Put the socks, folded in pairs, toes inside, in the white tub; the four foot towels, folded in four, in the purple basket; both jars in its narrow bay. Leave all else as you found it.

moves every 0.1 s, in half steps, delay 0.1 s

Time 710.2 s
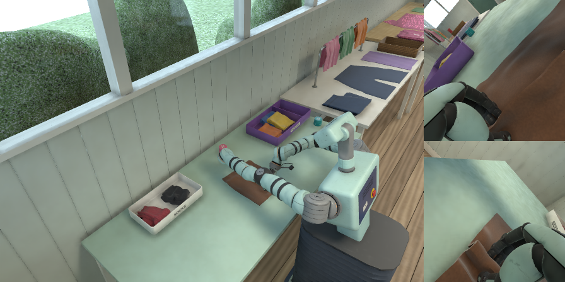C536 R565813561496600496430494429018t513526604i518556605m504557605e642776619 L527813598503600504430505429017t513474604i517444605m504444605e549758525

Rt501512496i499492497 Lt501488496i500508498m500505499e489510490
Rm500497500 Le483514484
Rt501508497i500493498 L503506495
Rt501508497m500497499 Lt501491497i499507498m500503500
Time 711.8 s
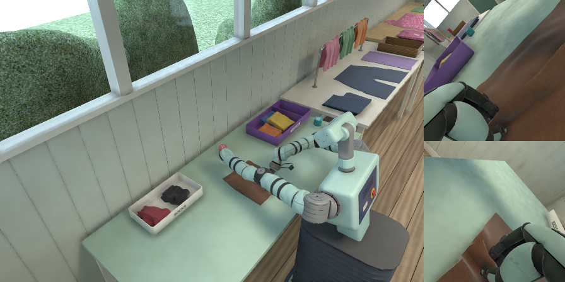C536 R565813561496600496430494429004t514534603i517550604m503553605e643777619 L527813598503600504430505429003t514465602i518450604m503450604e549758525

R502486499i500491497 L500484500
R501464498 L500464500e462498473
R501454498t500511496m501495499 L503454495e445504456
R503454495i499490496 L506452490
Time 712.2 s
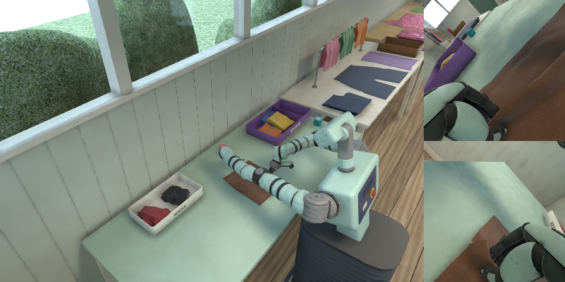C536 R565809561496600496430494429003t514535603i518549605m503552605e642774620 L527809599503600503430505429003t514465602i518450604m503450604e546758522

R507452496t500512495 L508452492
R510454499m500495498 L511456495
R515456500500498500500 L516456498
R519456501499496498500 L518456497499498498500
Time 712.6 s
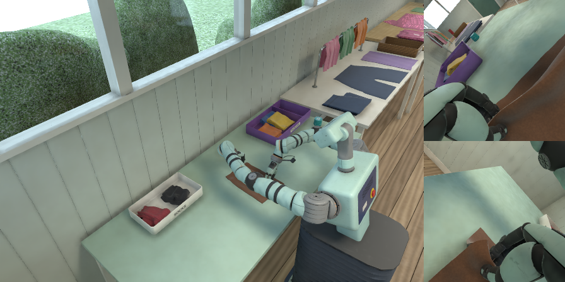C536 R566799561496600496430495429003t514535603i517549605m504551605e641767622 L528799598503600504430505429003t514465602i518450604m503450604e538756516

R524458504 L520458499500496500500
R526460504500496500500 L523460500502496499500
R528462505500496500500 L523462502501496498500
R531466508500496500500 L526464504
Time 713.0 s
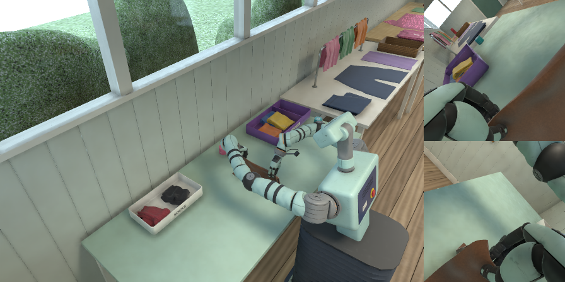C536 R571789562496600496432495427003t514535603i517549605m503551605e644760624 L532789598503600504432505427003t514465602i518450604m503450604e535753513

R534468512 L531468506500498500500
R537472515499496498500 L534472510500496500500e501480504
R542474520 L539474515500496500500
R546476525500498500500 L544476519
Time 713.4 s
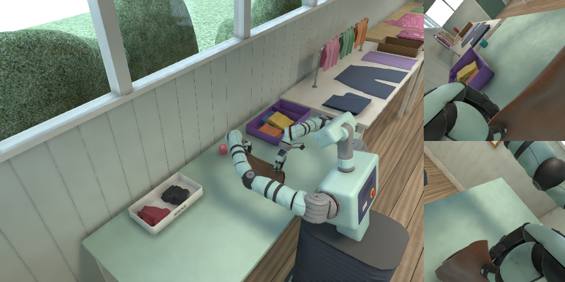C536 R578781565496600496434495425003t514535603i517549605m503551605e651755627 L538781600503600504434505425002t514465602i518450604m503450604e535749513

R551478530500496500500 L550476524500498500500
R551482530 L548480525500496500500
R531490517 L531490515
R509498504
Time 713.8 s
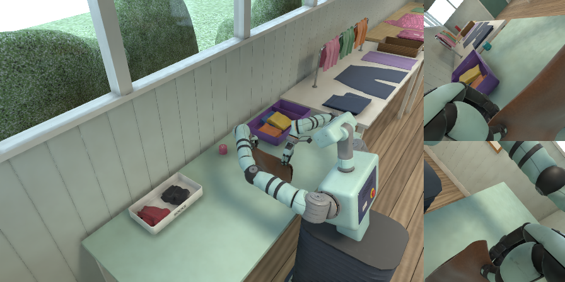C536 R589776571496600496435494424003t514535603i517549605m503551605e664750629 L548776606503600504435505424002t513465602i518450604m503450604e538746517

L499500498
hold
hold
hold
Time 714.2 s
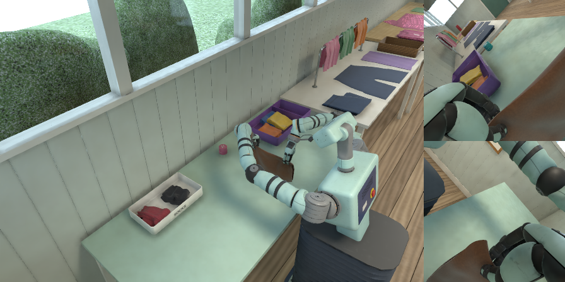C536 R590776572496600496435495424003t514535603i517549605m503551605e665750629 L549776606503600504436505424002t513465602i518450604m503450604e539746518

R501500498
hold
hold
hold
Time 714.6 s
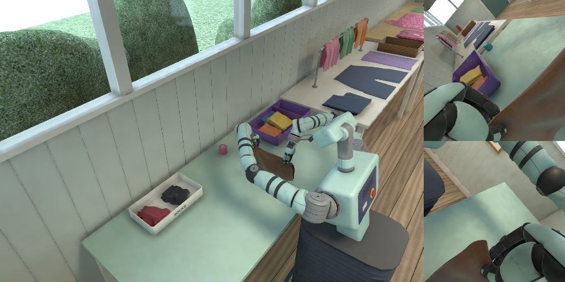C536 R590776572496600496435495424003t514535603i517549605m503551605e665750629 L549776606503600504436505424002t513465602i518450604m503450604e539746518

hold
hold
hold
hold
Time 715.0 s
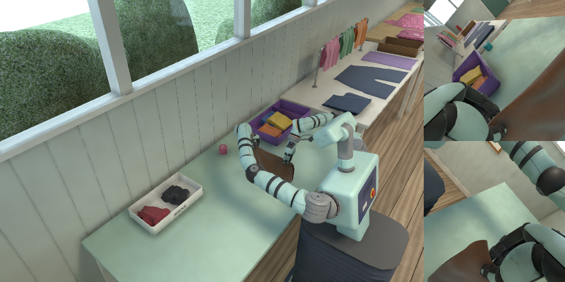C536 R590776572496600496435495424003t514535603i517549605m503551605e665750629 L549776606503600504436505424002t513465602i518450604m503450604e539746517

hold
hold
hold
hold
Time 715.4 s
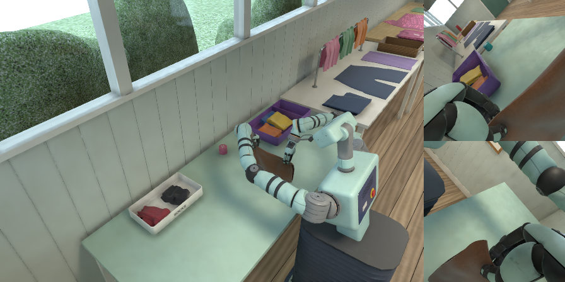C536 R590776572496600496435495424003t514535603i517549605m503551605e665750629 L549776606503600504436505424002t513465602i518450604m503450604e539746517

hold
hold
hold
hold
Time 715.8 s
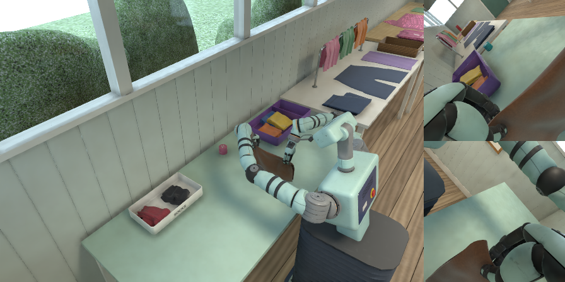C536 R590776572496600496435495424003t514535603i517549605m503551605e665750629 L549776606503600504436505424002t513465602i518450604m503450604e539746517

hold
hold
hold
hold
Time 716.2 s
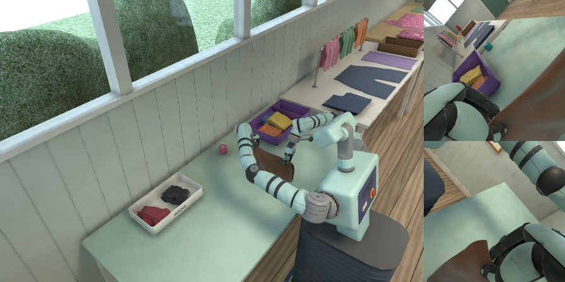C536 R590776572496600496435495424003t514535603i517549605m503551605e665750629 L549776606503600504436505424002t513465602i518450604m503450604e539746517

hold
hold
hold
hold
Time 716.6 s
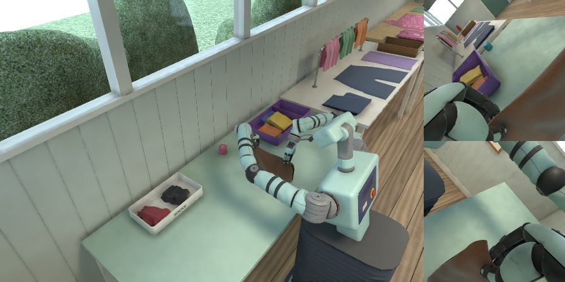C536 R590776572496600496435495424003t514535603i517549605m503551605e665750629 L549776606503600504436505424002t513465602i518450604m503450604e539746517

hold
hold
hold
R501502498 L501502496
R496512493 L496510491
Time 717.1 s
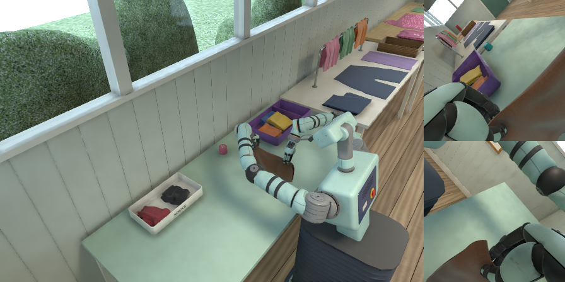C536 R590776572496600496435495424003t514535603i517549605m503551605e665750629 L549776606503600504436505424002t513465602i518450604m503450604e539746517

R490520486 L490520486
R487524481 L487524481
R484524477 L484524477
R481522476 L481524474
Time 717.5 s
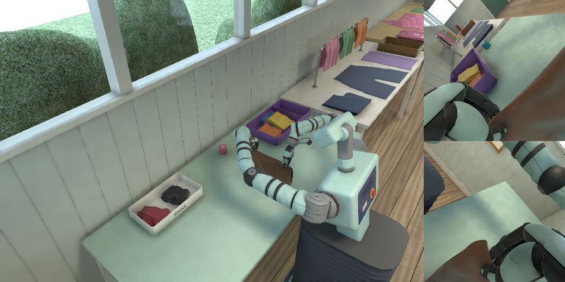C536 R588781569497600496435495424003t514535603i517549605m503551605e662752629 L547780603503600504436505424002t513465602i518450604m503450604e536748515

R480522472 L478522473
R477522469 L477522469
R475522467e458528488 L474522465
R472522464 L472522466
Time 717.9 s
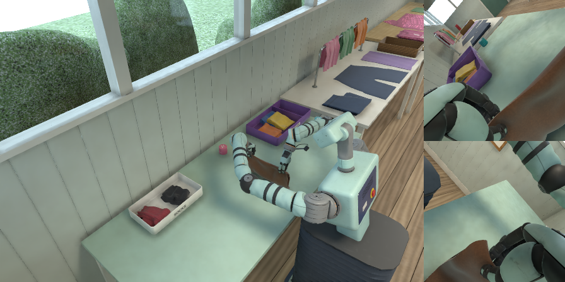C536 R583785563497600496435495424003t514535603i517549605m503551605e655756628 L542786597503600504436505424002t513465602i518450604m503450604e532753509

R472526464 L472524464
R472528464 L471528462
R471530462 L471530462
R469534461 L469534461e485514465
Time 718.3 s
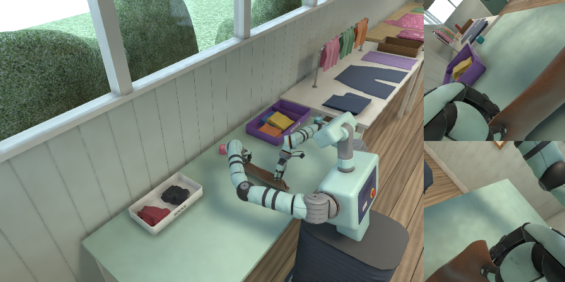C536 R576791555497600496435495424003t514535603i517549605m503551605e645762624 L535792589503600504436505424002t513465602i518450604m503450604e527757501

R469536461 L469536459
R471534462 L470534462
R474532463 L472532464
R475528467 L475528467
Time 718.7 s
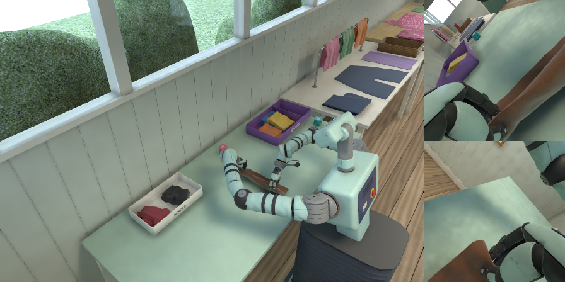C536 R569799547497600496435495424003t514535603i517549605m503551605e635768619 L528799581503600504436505424002t513465602i518450604m503450604e524761493

R478526471 L478524471
R480524472 L480524472
R481522474 L481522474
R481520476 L482520478
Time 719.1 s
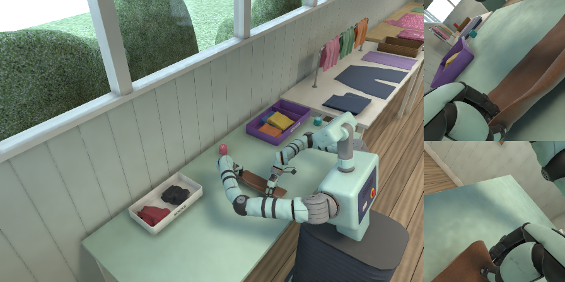C536 R564805540497600496435495424003t514535603i517549605m503551605e629772613 L523805574503600504436505424002t513465602i518450604m503450604e522764487

R484518479 L484520479
R487518481 L486518479
R489516482 L487516483
R490514484 L490514484
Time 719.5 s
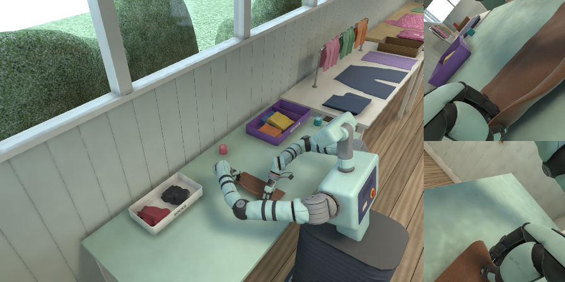C536 R560809536497600496435495424003t514535603i517549605m503551605e625775609 L519809570503600504436505424002t513465602i518450604m503450604e522767483

R491512488 L493512487
R496506493 L496506493
R501502498
hold
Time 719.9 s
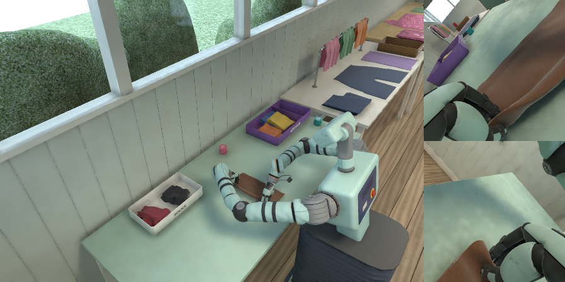C536 R558811534497600496435495424003t514535603i517549605m503551605e623777607 L517811568503600504436505424002t513465602i518450604m503450604e522768482

hold
R499502498 L499502498
R497502497 L499502496
R498502494t500507498i500493498m500497499 L498500494t501494498i499506498m500501500
R498502492t499498501i500499500m500500499 L496500493t500504501i500499500m500497501
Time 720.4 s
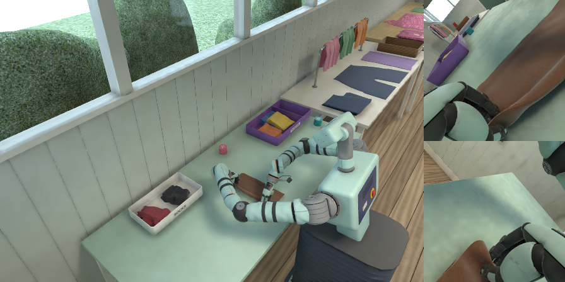C536 R557811533497600496435495424003t514535603i517549605m503551605e622777606 L517811568503600504436505424003t513465602i518450604m503450604e522768481

R496502493t498490501i500505500m500504500 L497502495t499510502i500495501m500495501
R497502495t498491501i500503500m500502500 L498502494t500511502m500495501
R497500495t499486501i500509501m500508501 L498500492t500513502i500491501m500491501
R496500493t499490501i500503501m500502501 L496500493t500505501i500494501m500494501
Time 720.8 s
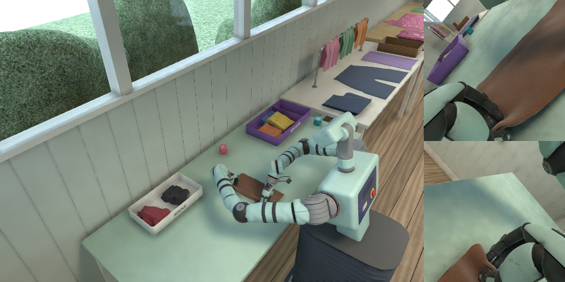C536 R556812532497600496435495424013t513527604i518553605m503553605e621777605 L516812566503600504436505424016t513475604i518446605m503446605e522768481

R496500493t500486500i500507500m500507500 L496500493t500507500i500490500m501490500
R496500493t500492500i500501500m500501500 L496500493t500502500i500495501m501495501
R496500493t500488500i500506500m500506500 L496498493t500507500i500491500m501490500
R498498494t500493500i500503500m500503500 Lt500503500i500495500m500495500
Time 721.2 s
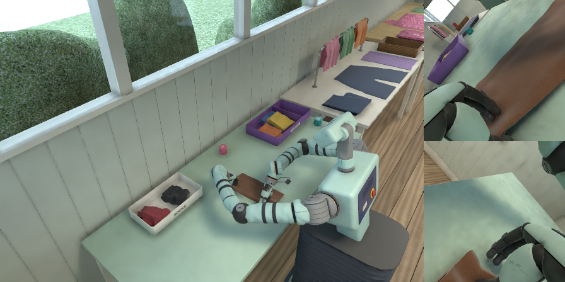C536 R555811530497600496435495424031t512516604i518559606m503559605e620777604 L514811565503600504436505424032t513481605i518437606m504437605e521768479

R501492498t500489500i500508500m500508500 L501492498t500507500i500491499m500491500
R502482499t500495500i500503500m500503500 L501482498t500503500i500500499m499496500
R502468499t500496500i500506500m500506500 L502466499t500506500i500499500
R502456499t500502500 L502456499m500501500
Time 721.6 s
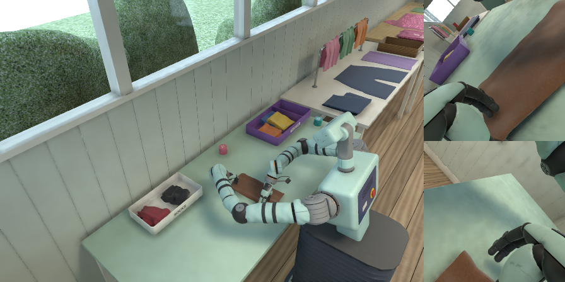C536 R555808530497600496435495424046t512506604i518565606m503565606e619776604 L514808564503600504436505424044t513487605i518431605m504429605e521767479

R502448499i500504500m500504500e488470503 L502448499t500504500m500501500
R502446499e488470503 L502444499
R502466499 L502464499
hold
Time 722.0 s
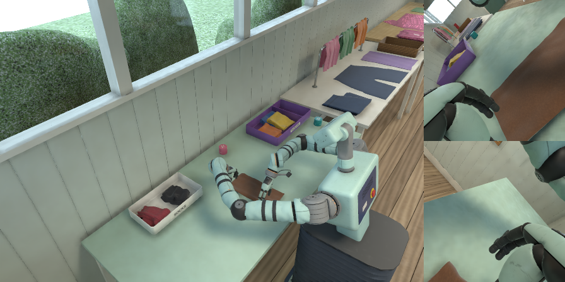C536 R555798530496600496435495424049t512508604i518569606m503569606e617769605 L514798564503600504436505424048t513491605i518430605m504430605e519761478

hold
R502500499
R502498501 L501498498500498500500
R508490514498512499500 L505490497499488498500
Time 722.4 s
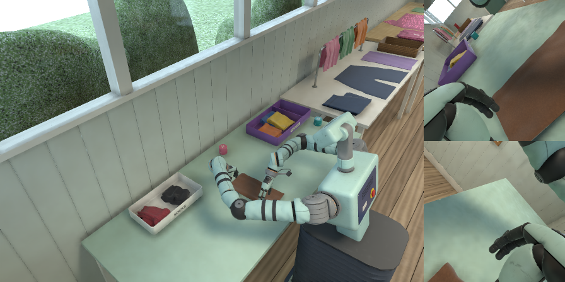C536 R555797530496600496435495424049t512508604i518569606m503569606e616768605 L514797564503600504436505423048t512491605i518430605m503430605e519761479

R516482529498524499500 L507484494499478496500
R517480535496528499500 L506480492501472496500e492484471
R517482535496528499500 L508482492501472496500
R515484535496528499500 L510484491500472494500
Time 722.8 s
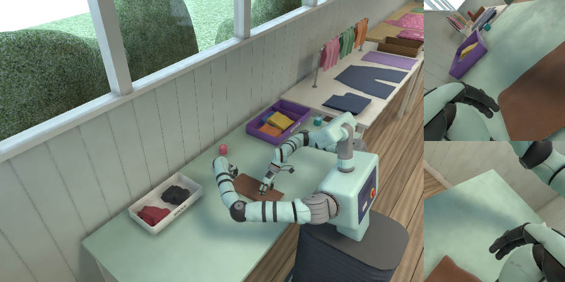C536 R558793536496600494423493437049t512508604i518569606m503569606e620766610 L515793563505600505450506414048t512491605i518431605m503430605e518758474

R513486534495528497500 L510486491500472494500
R512488532495528497500 L510488491499472496500
R511490532496528499500 L512488491499472496500
R511492532496528499500 L512490491500472494500
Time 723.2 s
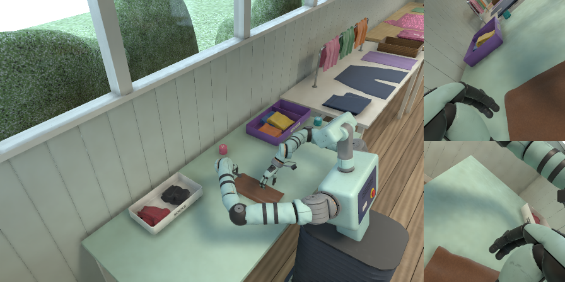C536 R560790544496599491411492455049t512508604i518569606m503569606e627763615 L517790561507600505471507405048t513491605i518431605m503430605e517755467

R508492531496528499500 L512492489500472494500
R506494530496528499500 L513494488501472496500
R505496528498528499500 L513496488501472496500
R505498526498528499500 L513496488501472496500
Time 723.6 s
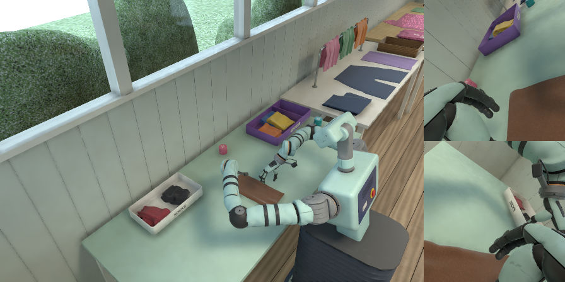C536 R561788551494599488403492476049t512508604i518569606m503569606e632761619 L519788559510599508493509401048t513491605i518431605m503430605e517752461

R502498524496528501500 L515498488501472496500
R500500525496528501500 L515500488500472494500
R498502525496528499500i500501500m500501500 L518502489500472494500i500499500
R498504523496528499500 L520504491501472496500
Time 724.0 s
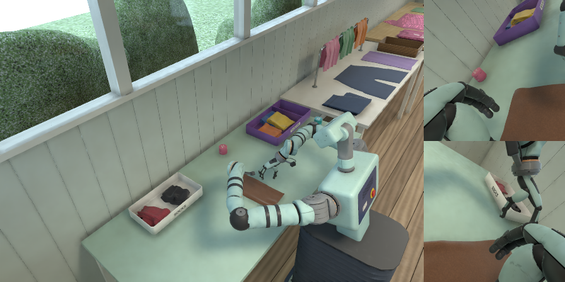C536 R561788556492599487400491496049t512508604i518569606m503569606e634760620 L522788557512599511512509401048t513491605i518431605m503430605e517749456

R498506523496528501500 L522504490501472496500t500501500m500499500
R498508523496528501500t500499500 L526506489501472496500
R496510524496530501500i500501500m500501500 L529510490501472496500t500502500i500499500
R496512524494530502500 L531512492501472496500t500501500
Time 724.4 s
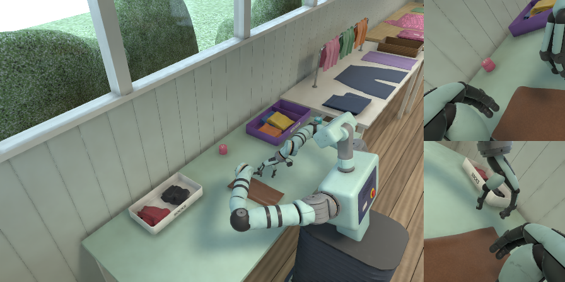C536 R560789562489598485402492518049t512508604i518570606m503570606e636760621 L527789555512598514534509406050t512492605i518430605m503429605e517748454

R493514522495528503500t500499500i500502500m500502500 L533514491503472495500t500502500i500498500m500499500
R491514521497528503500t500499500 L535516493503470495500
R491516521496528501500t500498500i500502500m500502500 L535516493502470493500m500498500
R491518521496528501500 L535518491503472495500i500499500
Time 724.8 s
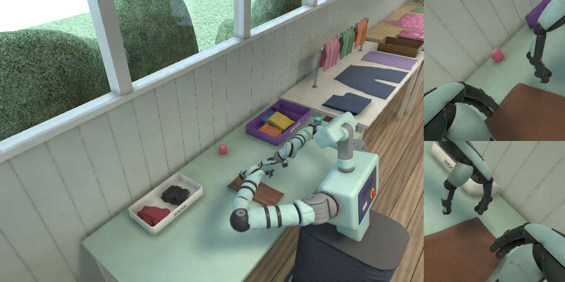C536 R558793567483597484410492542052t512507604i518572606m503572606e636761621 L535793553512597519557509418053t512493605i518428605m503428605e517750455

R488518518497528503500 L535518491503474497500
R494512510499516502500 L522510496503484497500
R501504502 L508504500
hold
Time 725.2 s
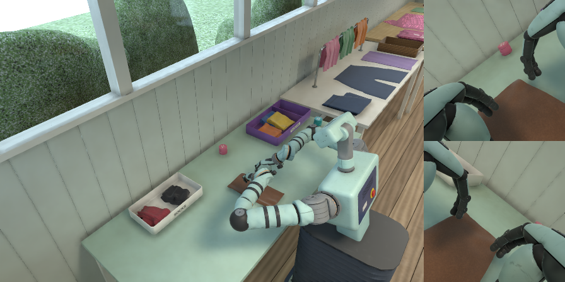C536 R556796571480597485417492556054t512506604i518573606m503573605e634763620 L540795552512597523569509428054t512494605i518427605m503427605e517754458

hold
R497514495 L498514494e501500498
R494530491 L497530490
R495534489 L496534491
R496532491 L496532491
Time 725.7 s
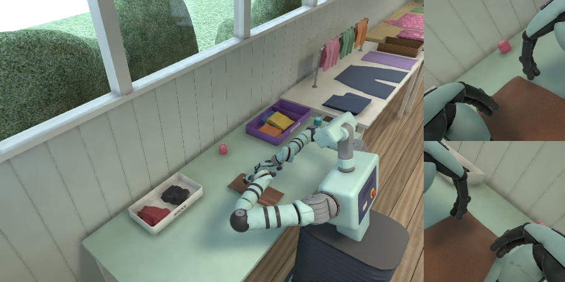C536 R555799570480597485417492556054t512506604i518573606m503573605e634766619 L540799551512597523569509428054t512494605i518427605m503427605e517755457

R496534491 L497534490
R496532491 L498532492
R496526493 L498526494
R499520496 L499520498
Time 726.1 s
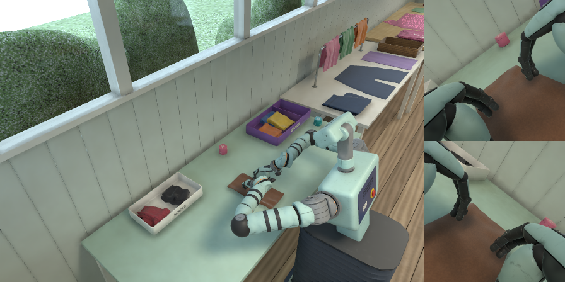C536 R554806568480597485417492556054t512506604i518573606m503573605e633771616 L538806550512597523569509428054t512494605i518427605m503427605e518759455

R502516499 L502518499
R502518501 L502518499
R502518499 L502516499
R502516499 L502516499
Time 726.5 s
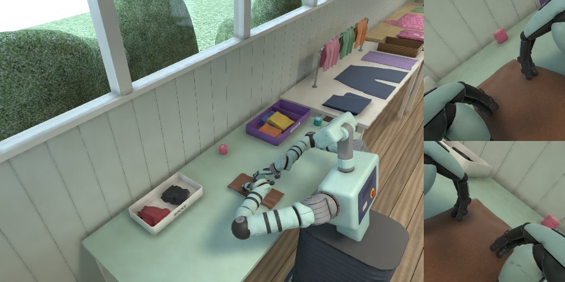C536 R553811568480597485417492556054t512506604i518573606m503573605e633774616 L538811550512597523569509428054t512494605i518427605m503427605e519762455

R502512499 Lt500501500
R502510499500502500500
R500510500 Lt500502500
L500510500
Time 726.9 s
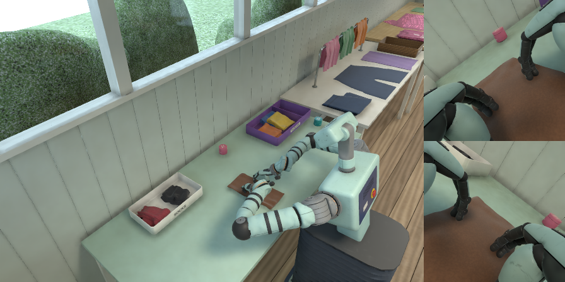C536 R554812568480597485417492556054t513507604i518573606m503574605e634775615 L538811549512597523569509428053t513493605i518427605m503427605e519763455

Rt500502501i500499500m500497500 Lt500499500i500502500m500503500
Rt500505501m500498500 Lt500493500i500504500m500502500
Rt501513500i500494500m500496500 Lt500485499i500509499m500505499
Rt501520498i500490499m500494499 L500510500501498502500t501478497i500513499m500507499
Rt501521497i500489499m500493499 Lt500479497i500511499m500508499
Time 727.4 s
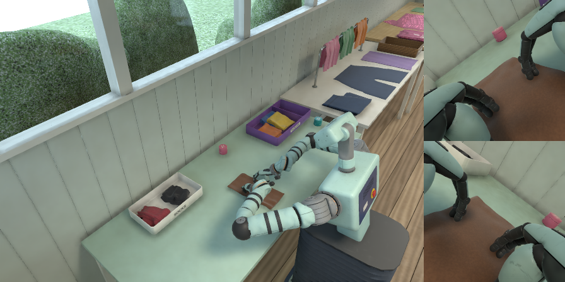C536 R554812568480597484418492556051t513508605i518571606m503572605e633775615 L538812549512597523569508428048t514491604i518432605m504429605e519763455

Rt500519496i500489498m500491499 Li500508499m500508500
Rt499509498i500494499m500492499 Lt499496500m500507500
Rt499501500m500493500 Lt499502501i500502500
Rt499497501i500501500 Lt499504501
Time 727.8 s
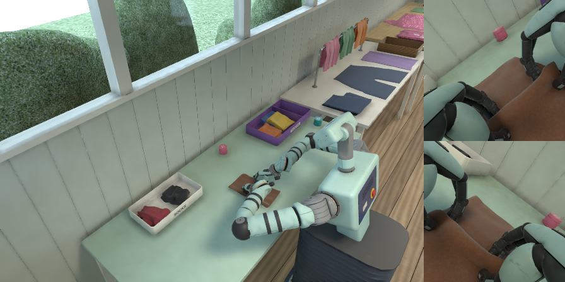C536 R553812568480597485418492556020t515529602i518558604m504566604e633775615 L538812550511597523569509428020t514472602i518443604m504436605e519763455

Rt499496502i500502501 Lt499504501i500499500
Rt499496501 Lt499505501i500499500
Rt499494502i500502501m499498501 Lt499506502i500497501m499502501
Rt498489502i500504501m499500501 Lt499510502i500494501m499499500
Rt498487501i500505500m499502500 Lt499513502i500493501m500498500
Rt498487501 Lt499513501i500494500m500497500
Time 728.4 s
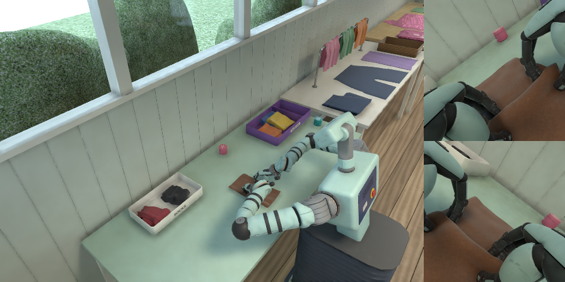C536 R553812568479597485418491556025t514525603i518561605m504564605e633775615 L538812550511597523569510428024t514475603i518440605m504437605e519763455

Rt498487501 Lt498513501
Rt498488501 L502508499t497513501
R502508499t498488501i500501500m500501501 Lt497512501
Rt498494501i500498501m500498501 Lt498506501i500502500m499501501
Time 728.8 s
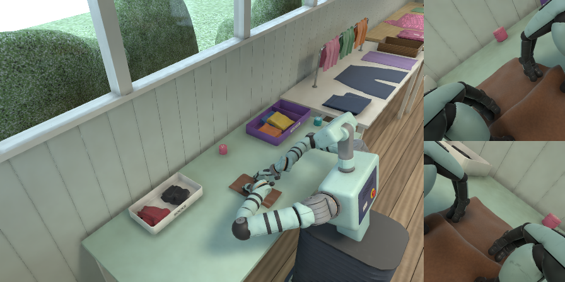C536 R553812568479597485418491556035t514518604i518565605m503565605e633775615 L538812550511597523569509428035t514482604i518435605m504435605e519763455

Rt499504500i500497500m500499500 Lt499496500i500504500m500501500
Rt500513498i500492499m500497499 Lt500488498i500508499m500504499
Rt500518496i500489497m500494498 Lt500481496i499511498m500506498
Rt500516496 Li499510498m500507499
